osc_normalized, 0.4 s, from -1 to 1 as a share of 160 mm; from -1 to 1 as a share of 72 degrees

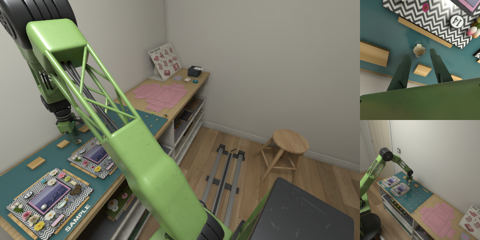R 829 74 51, 0 4 -100, -84 55 2, 46. Base. Camera -2 131 671, 52 -58 -63, -74 -67 0

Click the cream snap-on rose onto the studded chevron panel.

[0.000, -0.002, 0.003, -0.022, 0.000, -0.023, 0.12, 0.000, 0.000, 0.000]
